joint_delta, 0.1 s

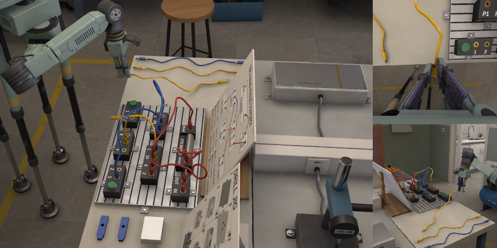R joints 53 106 -58 126 -64 101 48, 560 93 123, 11 4 -99, 54 -84 3, 12. Torso joints 576. Base. Camera 1672 -865 1199, -48 56 -68, 77 64 -2

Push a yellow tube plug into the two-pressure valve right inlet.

R623412552555413461402488 B500500500
